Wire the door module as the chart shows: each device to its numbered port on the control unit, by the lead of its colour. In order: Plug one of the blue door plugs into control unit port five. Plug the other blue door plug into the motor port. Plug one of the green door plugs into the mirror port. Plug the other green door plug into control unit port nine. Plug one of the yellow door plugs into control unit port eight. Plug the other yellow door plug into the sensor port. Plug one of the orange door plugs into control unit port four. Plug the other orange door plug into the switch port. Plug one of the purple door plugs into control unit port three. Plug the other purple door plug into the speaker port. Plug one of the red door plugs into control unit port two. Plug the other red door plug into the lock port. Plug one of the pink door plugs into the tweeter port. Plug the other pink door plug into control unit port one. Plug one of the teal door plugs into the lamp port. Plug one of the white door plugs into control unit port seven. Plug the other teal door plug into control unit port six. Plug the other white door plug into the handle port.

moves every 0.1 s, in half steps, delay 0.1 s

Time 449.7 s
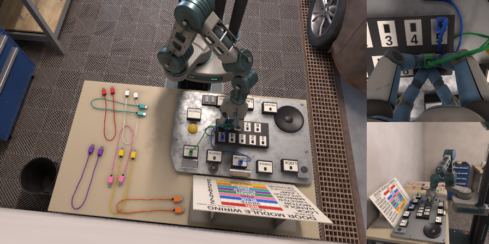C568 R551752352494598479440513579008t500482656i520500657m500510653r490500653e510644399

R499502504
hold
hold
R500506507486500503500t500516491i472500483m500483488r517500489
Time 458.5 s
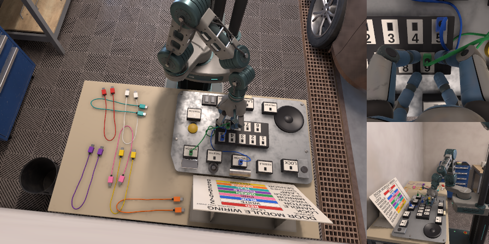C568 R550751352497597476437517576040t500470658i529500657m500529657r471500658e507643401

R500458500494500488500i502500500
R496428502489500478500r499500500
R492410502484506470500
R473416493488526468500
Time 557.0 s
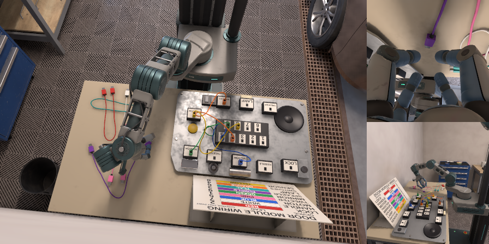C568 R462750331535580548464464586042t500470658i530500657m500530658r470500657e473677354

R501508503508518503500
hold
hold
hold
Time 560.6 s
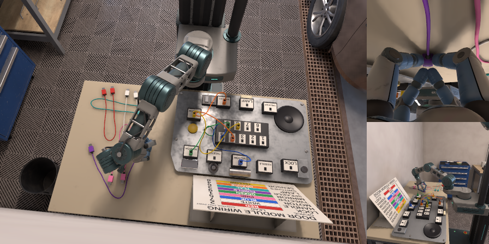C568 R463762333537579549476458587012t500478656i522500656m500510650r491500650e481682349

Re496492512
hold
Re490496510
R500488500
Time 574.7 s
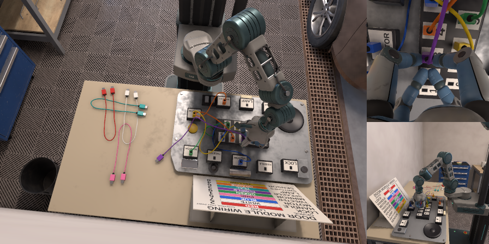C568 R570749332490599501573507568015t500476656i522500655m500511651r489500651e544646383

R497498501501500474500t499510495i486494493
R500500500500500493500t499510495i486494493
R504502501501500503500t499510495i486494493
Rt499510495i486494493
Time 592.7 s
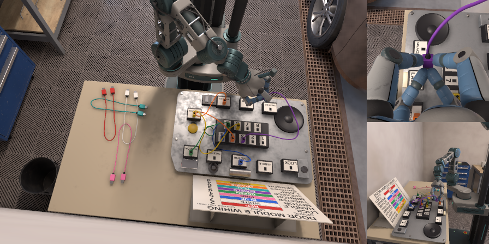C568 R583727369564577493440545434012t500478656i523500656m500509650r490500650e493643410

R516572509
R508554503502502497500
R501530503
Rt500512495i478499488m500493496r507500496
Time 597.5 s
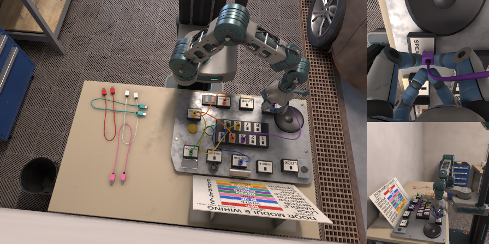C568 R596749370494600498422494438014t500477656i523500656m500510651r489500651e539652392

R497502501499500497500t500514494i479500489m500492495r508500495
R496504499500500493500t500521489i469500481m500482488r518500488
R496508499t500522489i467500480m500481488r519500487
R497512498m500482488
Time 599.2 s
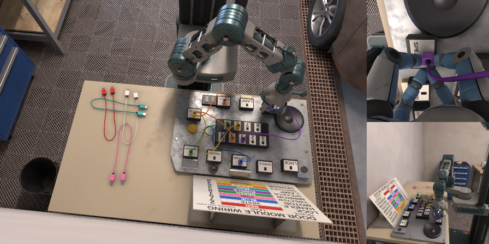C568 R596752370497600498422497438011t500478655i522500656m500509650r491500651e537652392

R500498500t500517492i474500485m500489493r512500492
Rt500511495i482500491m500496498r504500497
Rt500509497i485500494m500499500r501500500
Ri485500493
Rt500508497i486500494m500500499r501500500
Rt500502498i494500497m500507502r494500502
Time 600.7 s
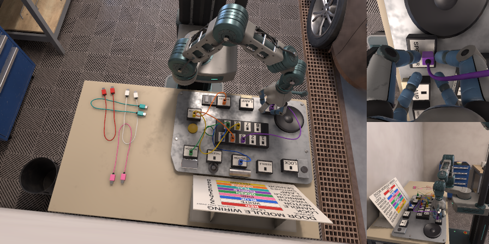C568 R596751370497600498422496438039t500470657i530500657m500529658r471500657e538652392

R498448499496500488500
R490412500492500480500m500501500r499500500
R479390502491500474500
R441400505492502477500
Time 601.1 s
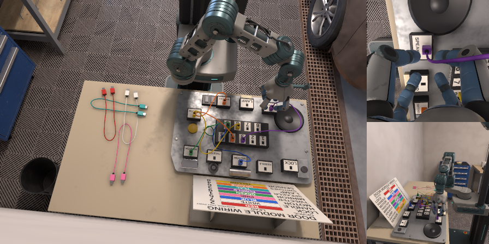C568 R595738370508600494422502438042t500469657i530500657m500530658r470500658e529648395

R402426505493502485500
R379454506492500490500
R376474507493500493500
R383488507492500494500
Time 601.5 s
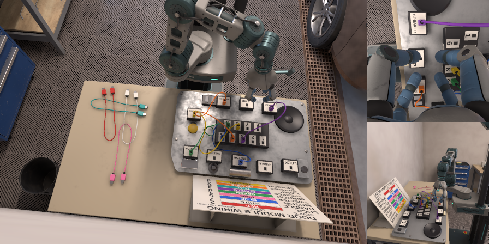C568 R575724371520597487422508438042t500469657i530500657m500530658r470500658e502642405

R396496506492498494500e403502567
R409500505494498498500
R419498505496500502500
R430500503498504506500
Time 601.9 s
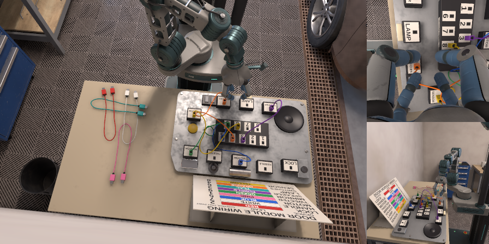C568 R554722373524595482423507437042t500469657i530500657m500530658r470500658e480642419

R437500503502506508500
R442500503502506508500
R444500503502506508500
R446500501502508508500
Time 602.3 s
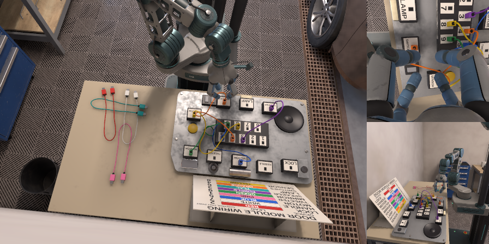C568 R539722374518597481420503440042t500469657i530500657m500530658r470500658e471644428

R444500503502510508500
R446500501502510508500
R444500503503510507500
R444500503504512508500
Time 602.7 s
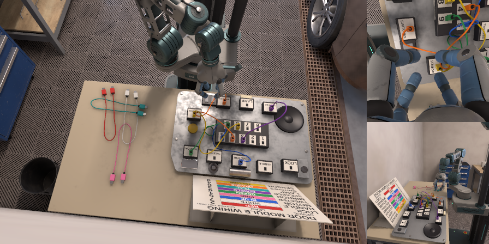C568 R527722374512598482416500446042t500469657i530500657m500530658r470500658e468645434

R444500503504512508500
R446500501503514507500
R446500501503514507500
R444500503503516507500
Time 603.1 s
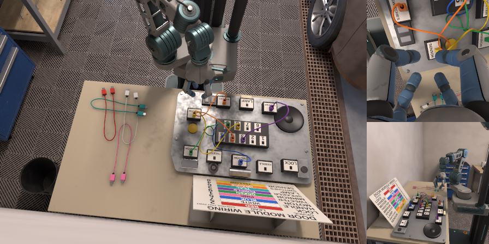C568 R517722375506598483412497453042t500469657i530500657m500530658r470500658e467645439

R446500501504516505500
R446500501504516505500
R444500503503516507500
R444500503503518507500
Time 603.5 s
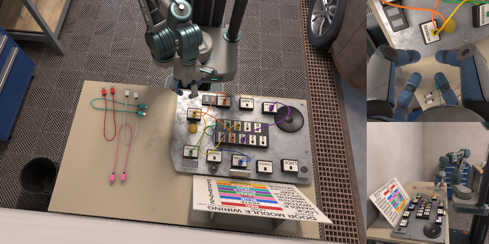C568 R505722375501599485407495463042t500469657i530500657m500530658r470500658e467646445

R444500503504520505500
R446500501504520505500
R446500501504520505500
R446500501504520505500
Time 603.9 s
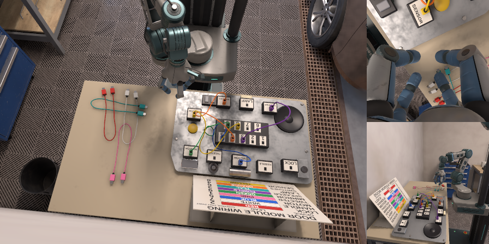C568 R493722376496599488403493476042t500469657i530500657m500530658r470500658e469646449

R444500503503520507500
R443500502503522507500
R440500502503524507500
R433500502505526506500
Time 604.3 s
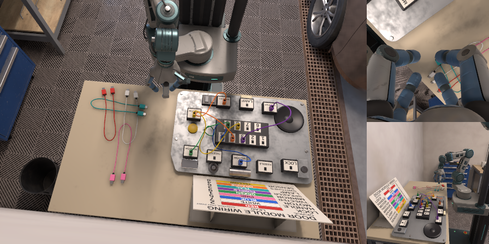C568 R481722377491599492401490491042t500469657i530500657m500530658r470500658e473645451

R426502502507530507500
R417502501509542508500
R414502501512554508500
R426504502514564507500
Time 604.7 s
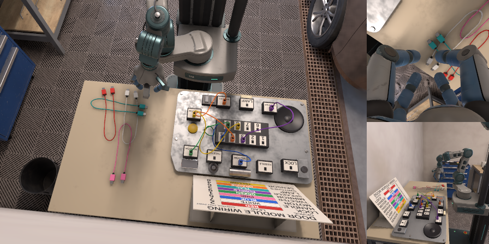C568 R464722378485599501403485517042t500469657i530500657m500530658r470500658e477643448

R433506505515568510500
R419514508514552519500
R398524514513530526500
R385540525522506525500
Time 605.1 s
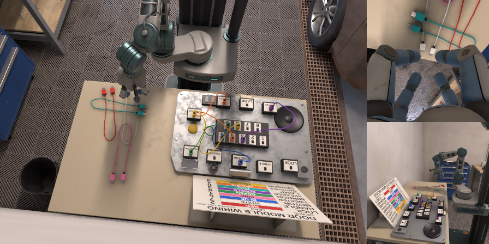C568 R447724380481597518419474552042t500469657i530500657m500530658r470500658e479642433

R387554534531490519500
R403566538539492507500e462526401
R424574543541504497500
R446578543538512490500
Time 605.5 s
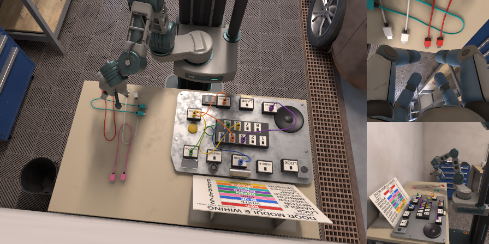C568 R425736388473588539421457543042t500469657i531500657m500530658r470500658e474644416

R463574540534516487500
R478558531524512490500
R490540522515508493500
R498520511
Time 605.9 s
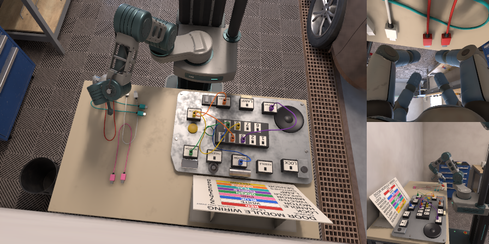C568 R419750397486579560421455542042t500469657i531500657m500530658r470500658e462655397

hold
hold
hold
R498510506500496500500
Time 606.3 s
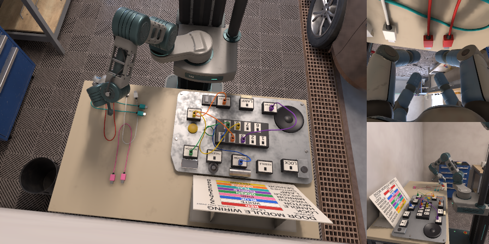C568 R419751397487578561421455542042t500469657i531500657m500530658r470500658e461657395

R494522513501494498500
R494530513499492497500
R496532509498492499500
R499530504500494500500
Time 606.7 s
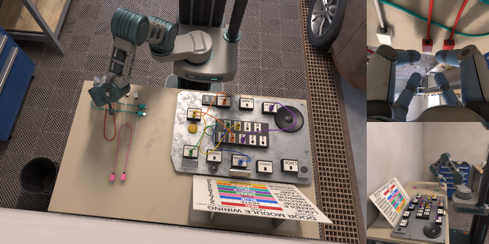C568 R417756399485578560419456538042t500469657i531500657m500530658r470500658e460657395

R502526501
R501520498
R500512500t500506500i494500500m500493500r506500500
R500506500t500512500i488500500m500487500r512500500
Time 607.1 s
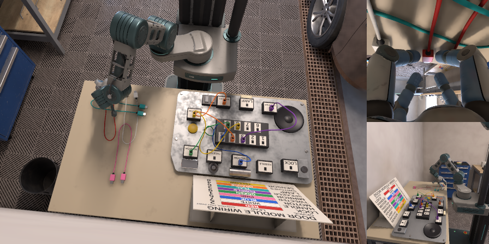C568 R418761400484578560418455536042t500470657i530500657m500530658r470500658e459659394

R499504497t500512500i488500500m500487500r512500500
R501504496t500503499i496500498m500496498r504500498
R501504496t500508494i486500491m500489492r511500492
Rt500515490i476500485m500481486r520500487
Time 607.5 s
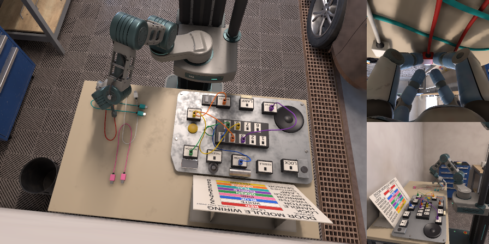C568 R418762399484578560418455536023t500477658i524500658m500518657r481500657e458660393

Rt500517490i473500484m500479486r521500487
Rm500487491r513500491
Rt500515492m500488493r511500493
hold
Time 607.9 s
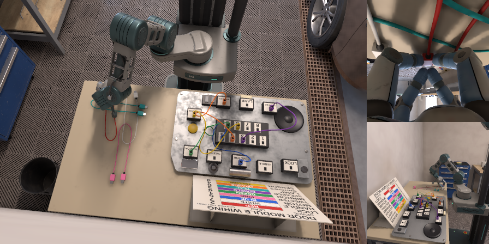C568 R418762399484578560418455536011t500479656i523500656m500509650r490500650e458660393

hold
R500482500494500501500
R502460501489500505500
R501426503480500508500
R500398500470498511500
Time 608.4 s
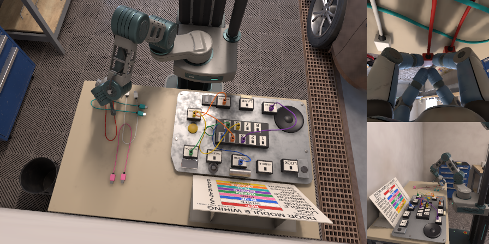C568 R418757399482581556419456539011t500479656i523500656m500509650r490500650e460657397

R495382489461496514500e549440629
R491378474457492516500e548456628
R480382455458486515500
R474388439460482512500
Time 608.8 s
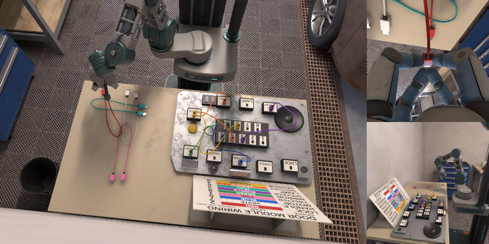C568 R416732395470591529422459547011t500479656i523500656m500509650r490500650e470644422

R471396426466476511500
R466402418474472513500
R465404413481466514500
R465406413487462515500
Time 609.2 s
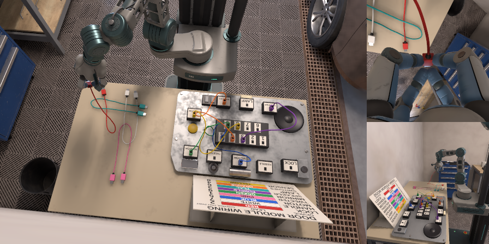C568 R409710379460592502417463541011t500479656i523500656m500509650r490500650e475642432

R468400420491458520500
R471394426492458526500
R476388437494458530500
R479382449497460532500
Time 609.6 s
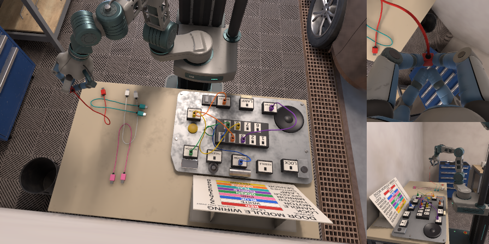C568 R402689362449584482414452518011t500479655i523500656m500509650r490500650e475642428

R486376464499462536500
R493374475502466540500e509500494
R498380489503474538500
R499392497505480535500
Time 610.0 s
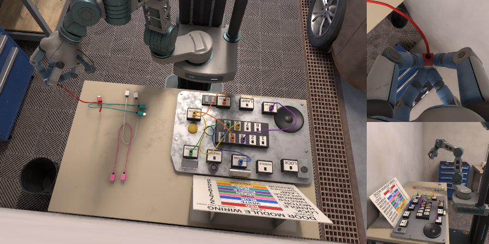C568 R399659355434567466430429495011t500479655i523500656m500509650r490500650e478642426

R502410497507484532500
R506424495507488529500
R514438490506488523500t500514493i473501485
R521450488505488518500
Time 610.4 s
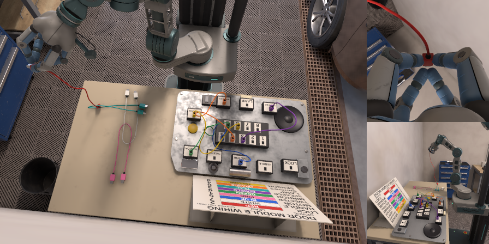C568 R400643354427556462445418486011t500479655i523500656m500509650r490500650e480642423

R516472491503492509500
R505490496
Ri473501484
hold
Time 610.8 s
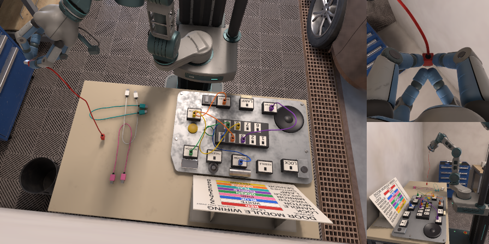C568 R403638353425553459451415481011t500479656i523500656m500509650r490500650e482642420

hold
hold
hold
hold
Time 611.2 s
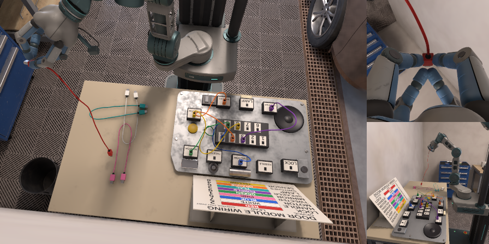C568 R403638353425553459450415481011t500479656i523500656m500509650r490500650e482642420

hold
hold
hold
Ri473501484
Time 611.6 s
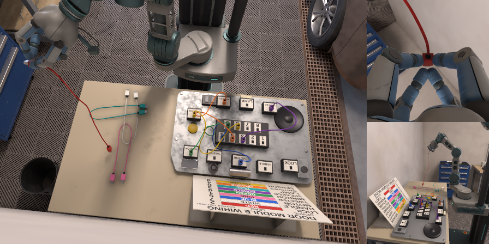C568 R403638353425553459450415481011t500478656i523500656m500509650r490500650e482642420

Ri473501484
Ri473501484
Ri473501484
Ri473501484
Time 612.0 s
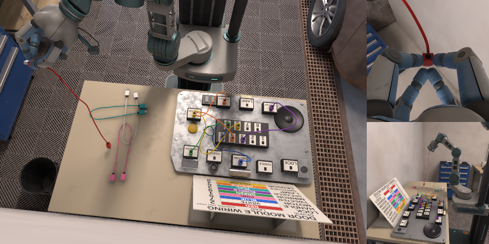C568 R403638353425553459450415481011t500478656i523500656m500509650r490500650e482642420

Ri473501484
Ri473501484
Ri473501484
Ri473502484
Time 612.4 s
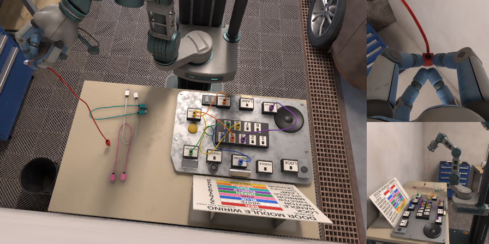C568 R403638353425553459450415481011t500478656i523500656m500509650r490500650e482642420

Ri473502484
Ri473502484
Ri473502484
Ri473502484
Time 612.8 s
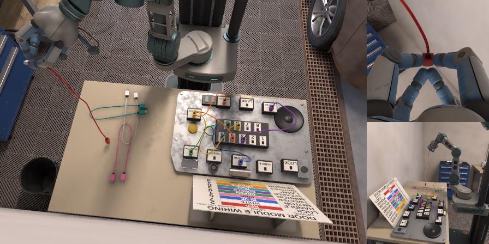C568 R403638353425553459450415481011t500478656i523500656m500509650r490500650e482642420

Ri473502484
Ri473502484
Ri473502484
Ri473502484
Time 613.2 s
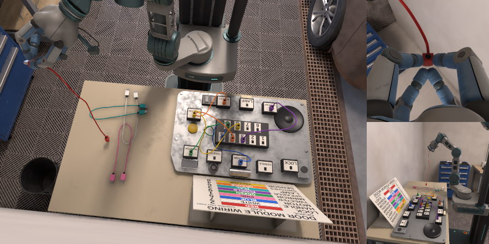C568 R403638353425553459450415481011t500478656i523500656m500509650r490500650e482642420

Ri473502484
Rt500514494i473502484
Ri473502484
Ri473502484
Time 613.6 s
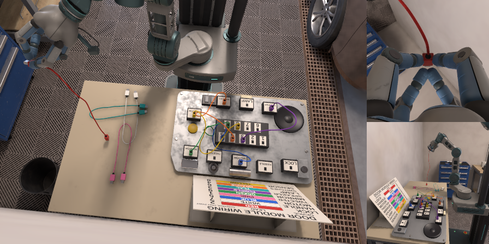C568 R403638353425553459450415481012t500478656i522500656m500509650r490500650e482642420

Rt500514493i473502484
Ri473502484
Ri473502484
Ri473502484
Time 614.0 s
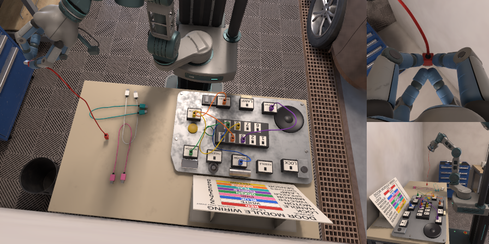C568 R403638353425553459450415481012t500478656i522500656m500509650r490500650e482642420

Ri473502484
Ri473502484
Ri473502484
R504500498i473502484
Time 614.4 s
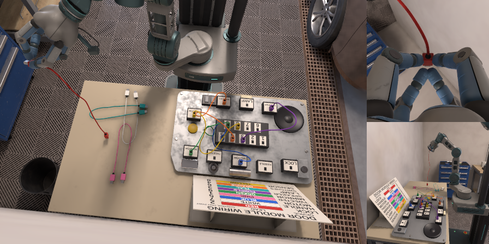C568 R403638353425553459450415481012t500478656i522500656m500509650r490500650e482642420

R513500492500496500500i473502484
R525498485500490500500i473502484
R536498479500486500500i473502484
R546496476502484501500i473502484
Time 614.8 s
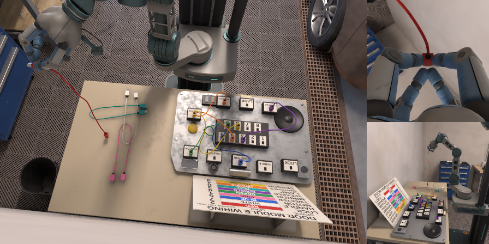C568 R407638350428552455452415478012t500478656i522500656m500509650r490500650e483642422

R549498471502482501500i473502484
R549498471502480501500i473502484
R548498473503480502500i473502484
R548496473503480502500i473502484
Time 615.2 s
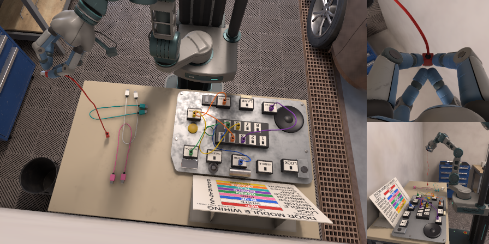C568 R416638344433552447456415472012t500478656i522500656m500509650r490500650e485642423

R549498471505480503500i473502483
R545500473505480503500i473502483
R547500474508480503500i473502484
R548504473509480504500i473502484
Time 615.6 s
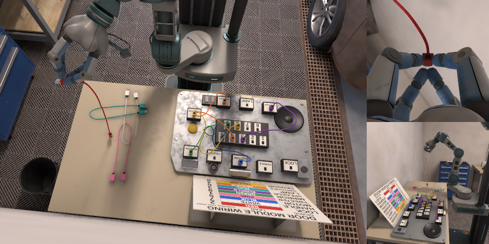C568 R426637338440553440463415463012t500478656i522500656m500509650r490500650e486642424

R551508472509478504500i473502484e499500494
R549512475511478505500i473502484e498500496
R545514480513480506500i473502484
R549520475514478507500i473502484
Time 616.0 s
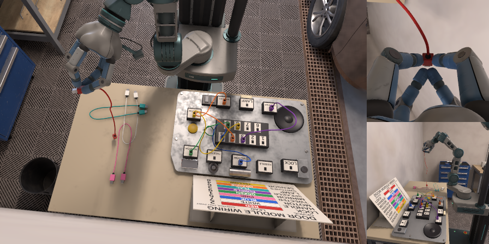C568 R437639333447555436473417451012t500478656i522500656m500509650r490500650e487642423

R551526475516478509500i473502484
R551530479519476508500i473502484
R558536479523474509500i473502484
R562544480525472510500i473502484
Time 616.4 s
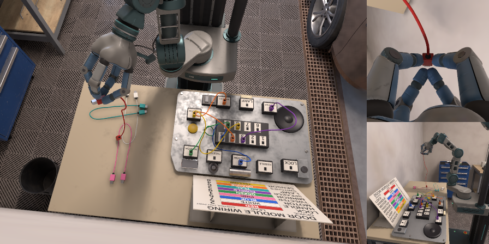C568 R448645328454560435487423438012t500478656i522500656m500509650r490500650e488642421

R566554482528468512500i473502484
R569564484531464514500i473502484
R579574484535460517500i474502484
R586584484539458517500i474502484
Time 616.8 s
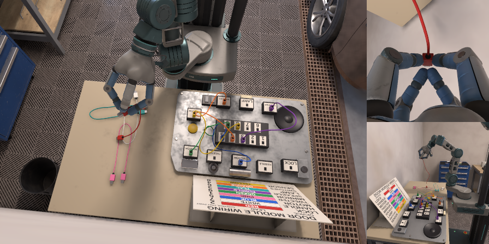C568 R462658324463570439511438422012t500478656i522500656m500509650r490500650e490642419

R592590486544454518500i474501484e512496462
R595594485548452519500i474501484e519496452
R595592485548450519500i474501485e529496447
R601588487544448518500i474501485e536498447
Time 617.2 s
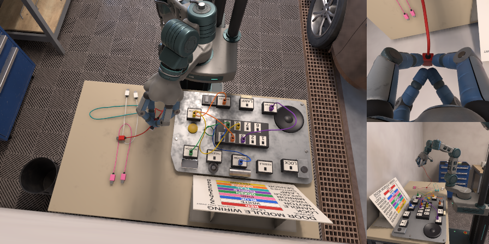C568 R485680320472585455550473418012t500478656i522500656m500509650r490500650e494642409

R610578496540444516500i474501485e537502453
R616568505537440513500i474501485e538502458
R622554509533438513500i474501485e538502466
R626548512529436510500i474501485
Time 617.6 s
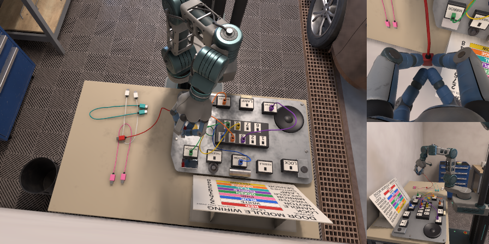C568 R506693320477592467579498439012t500478656i522500656m500509650r490500650e500642402

R626544514528436509500i474501485
R626544514528438509500i474501485
R629544514528440509500i474501485
R629544514528440509500
